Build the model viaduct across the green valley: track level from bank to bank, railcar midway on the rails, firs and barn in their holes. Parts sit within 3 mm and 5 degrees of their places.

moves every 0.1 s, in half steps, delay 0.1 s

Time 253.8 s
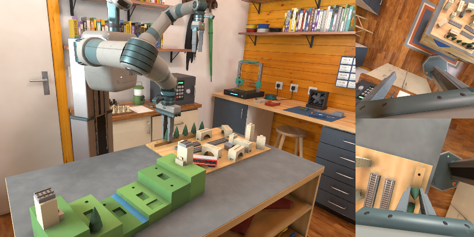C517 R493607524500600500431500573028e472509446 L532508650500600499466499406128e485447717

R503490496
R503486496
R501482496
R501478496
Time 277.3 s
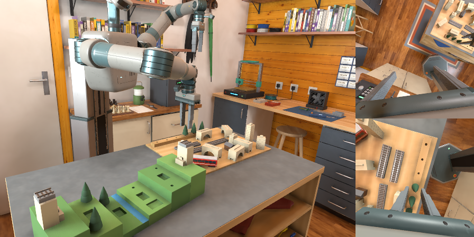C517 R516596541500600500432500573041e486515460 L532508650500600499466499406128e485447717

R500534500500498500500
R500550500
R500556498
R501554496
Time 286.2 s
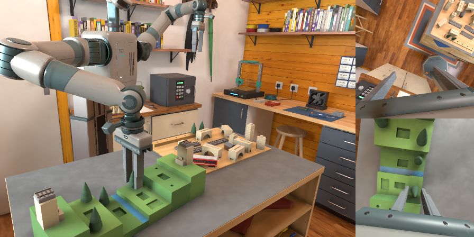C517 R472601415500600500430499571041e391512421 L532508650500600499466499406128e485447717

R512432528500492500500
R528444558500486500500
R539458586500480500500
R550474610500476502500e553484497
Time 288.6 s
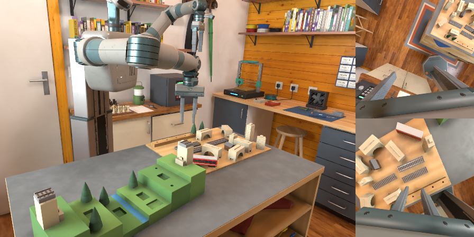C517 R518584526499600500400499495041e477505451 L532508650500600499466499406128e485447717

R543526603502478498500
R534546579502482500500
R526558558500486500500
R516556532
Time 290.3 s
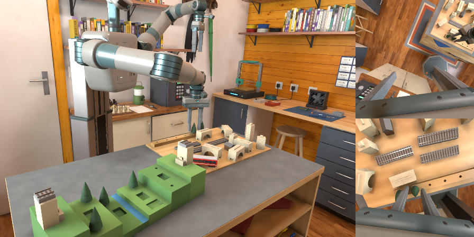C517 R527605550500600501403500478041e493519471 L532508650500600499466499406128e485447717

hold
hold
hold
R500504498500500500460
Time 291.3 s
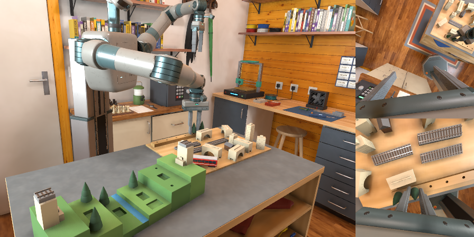C517 R527608550500600500403500478028e493521472 L532508650500600499466499406128e485447717

R502486498
R502482498
R502480498
R502476498
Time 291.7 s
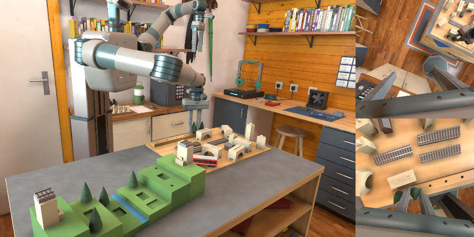C517 R527606550500600500403500478028e493519472 L532508650500600499466499406128e485447717

R501472496
R499464492
R497446475
R494428455
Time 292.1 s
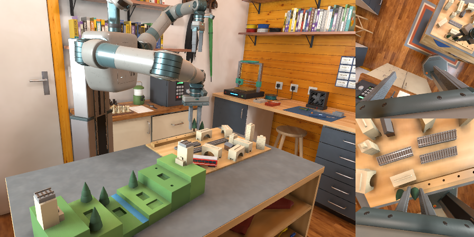C517 R527601550500600501403500478028e493516471 L532508650500600499466499406128e485447717

R490420426e468436453 Le496516516
R485422403500498500500
R483430387
R480440378
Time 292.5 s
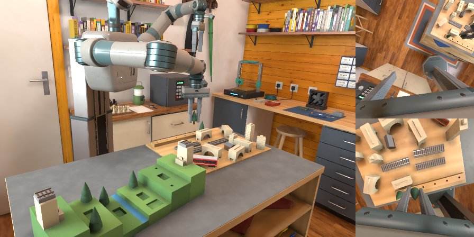C517 R525588540501600501403501477028e487507462 L532508650500600499466499406128e485447717

R479450372
R479456370
R480462368e418474432
R478466366e419474441
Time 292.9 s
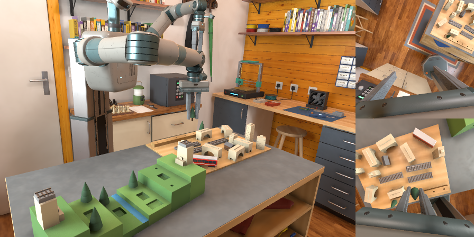C517 R522578519501600501403501477028e473502447 L532508650500600499466499406128e485447717

R478472364498498502500e415478442
R478476364e416484448
R478478364e416490452
R478480364e415492456
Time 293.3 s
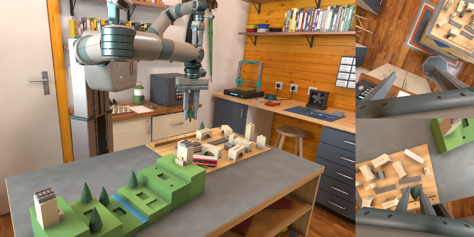C517 R518573500501600501403501476028e457499436 L532508650500600499466499406128e485447717

R478482362e420496463
R478486362e422496467
R478488362e425498472
R478492362e431498476
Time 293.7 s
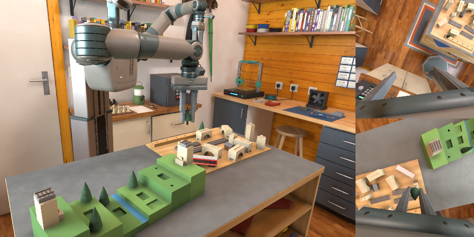C517 R514569474500600500403500476028e441499428 L532508650500600499466499406128e485447717

R478494362500498500500
R479494360
R479496360
R478498362
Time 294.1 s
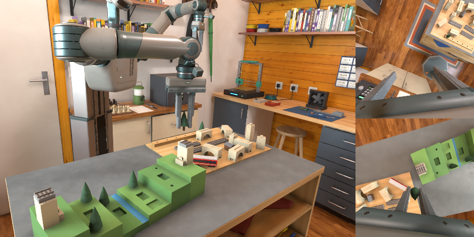C517 R510567451500600501403500475028e429500424 L532508650500600499466499406128e485447717

R478502362
R478508364e467502493
R479526370e475506495
R482548378e482512496
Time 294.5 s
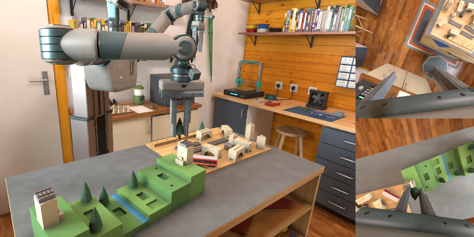C517 R506566429500600501403500475028e421502422 L532508650500600499466499406128e485447717

R484576395496498499500e488522496
R488596414e494528497
R492604440e498530498
R497596463
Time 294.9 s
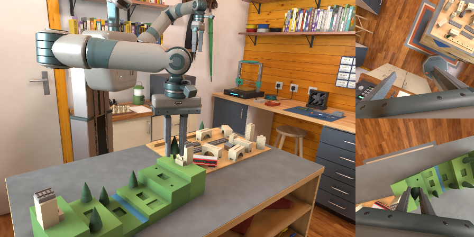C517 R502576410500600501403500474028e420505422 L532508650500600499466499406128e485447717

R500574482
R501552490
R501530494
hold
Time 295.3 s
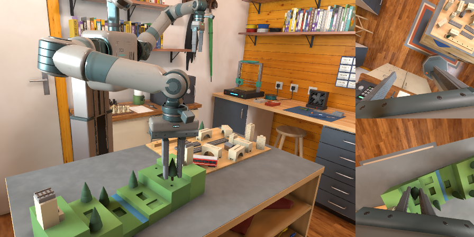C517 R502589406500600500403500474028e420510422 L532508650500600499466499406128e485447717

hold
hold
R502504498
hold
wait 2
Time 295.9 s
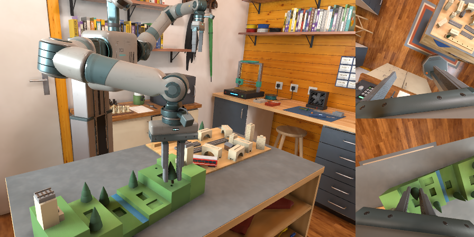C517 R502591406500600499403500474028e420510422 L532508650500600499466499406128e485447717

hold
R503506496
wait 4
R500504498499500504500
R500504498499500510500
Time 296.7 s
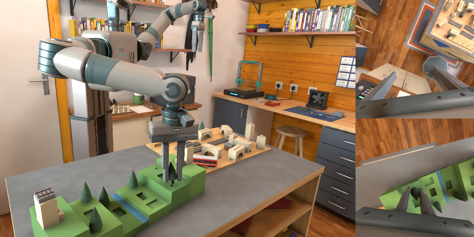C517 R502591406500600500403500474028e420510422 L532508650500600499466499406128e485447717

R502504498498500514500
R503506496498500514500
R502506498498500514500
R500506498498500514500
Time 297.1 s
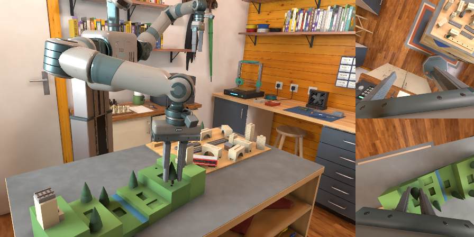C517 R502591406494600499404494474028e425510423 L532508650500600499466499406128e485447717

R500508498
R503510496499500506500
R503514496
R503516496
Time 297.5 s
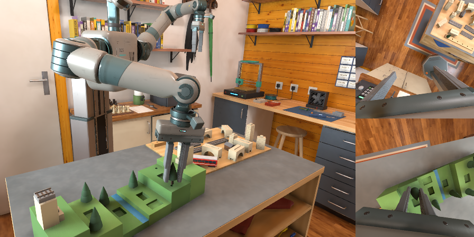C517 R502592406488599498404488474028e429510424 L532508650500600499466499406128e485447717

R503518496
R503518496
R502518498
R502518498
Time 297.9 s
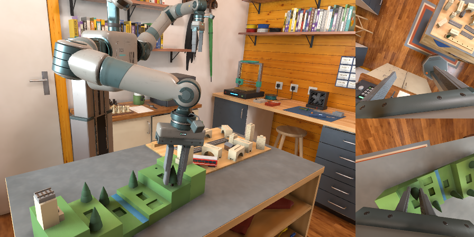C517 R502594406488599498404488474028e429511424 L532508650500600499466499406128e485447717

hold
hold
hold
hold
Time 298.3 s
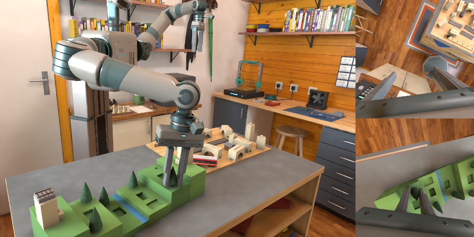C517 R502595406488599497404488474028e429512424 L532508651500600499466499406128e485447717

R501506496500500500513
R501504496
R506504499
R505502497
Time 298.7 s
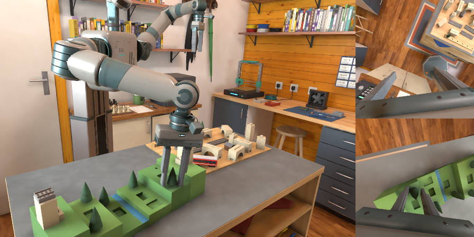C517 R501595406489599497404488474040e429512424 L532508650500600499466499406128e485447717

R504490499
R502472498
R503440506
R504412517
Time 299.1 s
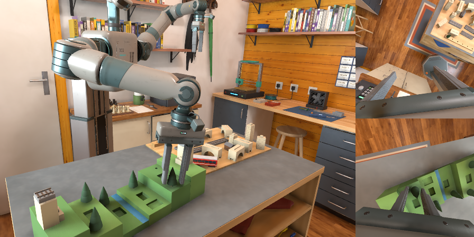C517 R502592406488599497404488474041e429511424 L532508650500600499466499406128e485447717

R511394538e494450499
R516392559502502500500e498446502
R523410584
R526434603
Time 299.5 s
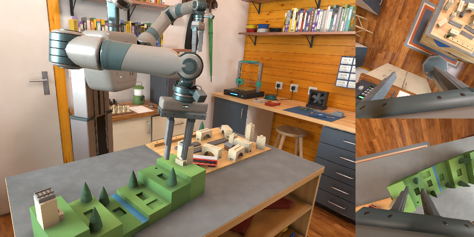C517 R504575414489599497404489475041e428504423 L532508650500600499466499406128e485447717

R528464619502500498500
R531486627
R532500634503500496500
R534506636e550486517
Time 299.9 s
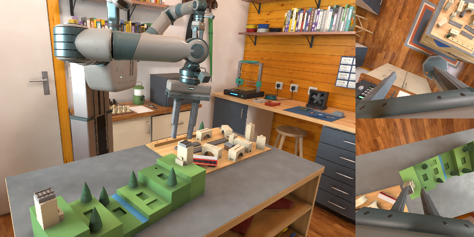C517 R508568434490599497404490475041e430500424 L532508650500600499466499406128e485447717

R534508638502502498500
R534510638502502498500
R536510638503502496500
R536512638
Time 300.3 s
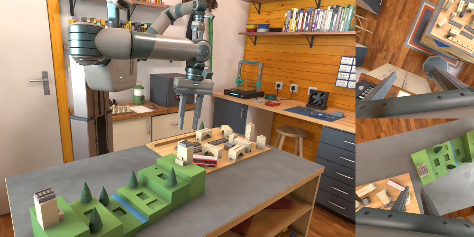C517 R514569457492600497403491476041e439499427 L532508650500600499466499406128e485447717

R534514638e583492540
R534516638505500497500e585492544
R534516636e588490550
R534518636503502496500
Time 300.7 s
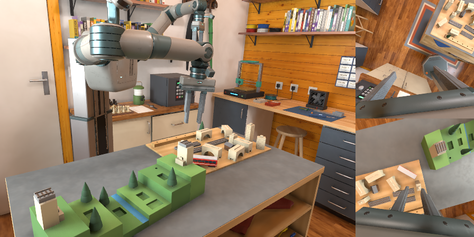C517 R520570481494600498403493476041e452499433 L532508650500600499466499406128e485447717

R534520636
R534522636503502496500
R534524636
R532526636503500496500
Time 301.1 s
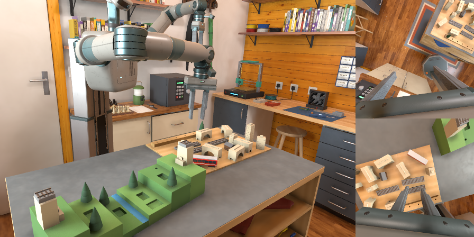C517 R525573501495600498403495477041e467499442 L532508650500600499466499406128e485447717

R532530634503500496500e594504592
R532532634
R532538634503500496500
R533542632
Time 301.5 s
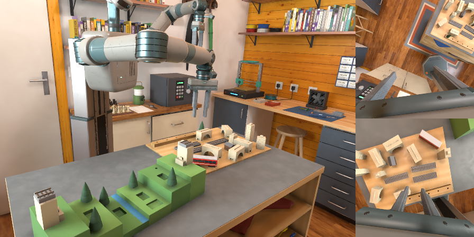C517 R531578527497600499403497477041e482501456 L532508650500600499466499406128e485447717

R531550627503502496500
R530558619
R525564600503502496500
R522566578
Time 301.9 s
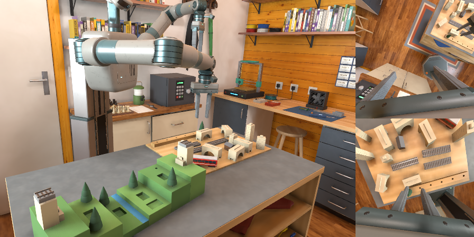C517 R536586549498600500402498478041e494506472 L532508650500600499466499406128e485447717

R514558548
R507546523
R503528508
hold
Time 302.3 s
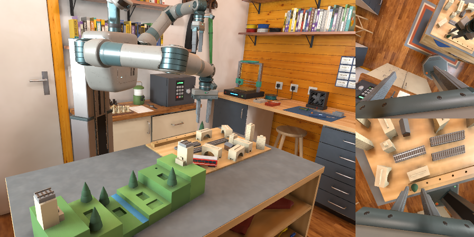C517 R538594557499600500402499478041e499512481 L532508650500600499466499406128e485447717

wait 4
R501502496
R501500496
hold
hold
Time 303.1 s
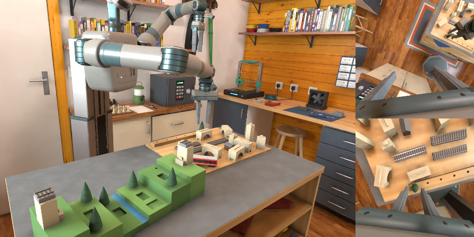C517 R538596558499600500402500478041e499513481 L532508650500600499466499406128e485447717

hold
R500518498
R500534500498498498500
R500550500
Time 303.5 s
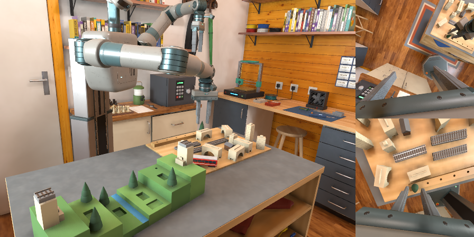C517 R538597558500600500402500478041e499513481 L532508650500600499466499406128e485447717

R500558500
R500552498
R500542498
R500526498
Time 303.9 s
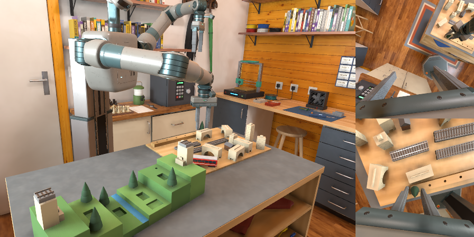C517 R538605558500600500403500477041e499518483 L532508650500600499466499406128e485447717

hold
hold
hold
R503502496500500500460
hold
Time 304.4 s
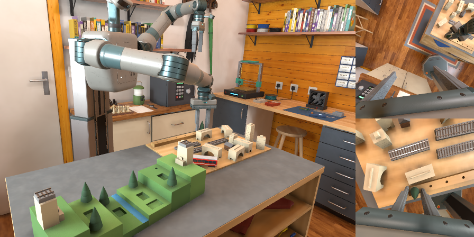C517 R538607558500600500403500477041e499520483 L532508650500600499466499406128e485447717

hold
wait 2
R500498498
R500492498
R500486498
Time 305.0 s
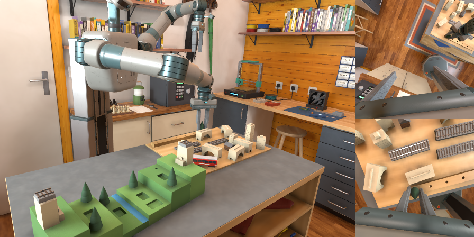C517 R538607558500600499403500477028e499520483 L532508650500600499466499406128e485447717

R502484498
R503480496
R501478496
R501472496
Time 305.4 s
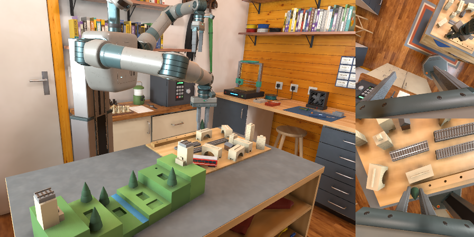C517 R538604558501600499403500477028e500518483 L532508650500600499466499406128e485447717

R497468490502502500500
R490458468502506500500e496464487
R480452443500514502500
R468452411500520502500
